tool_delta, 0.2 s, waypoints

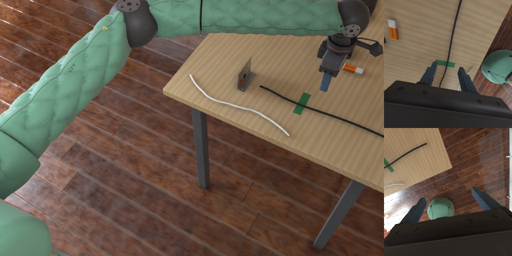R 434 681 427, 0 100 0, 75 0 -66, 110. L 324 815 712, 0 100 0, -52 0 -85, 51. Camera 1683, -5 82 57, 100 6 0

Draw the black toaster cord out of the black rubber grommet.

done
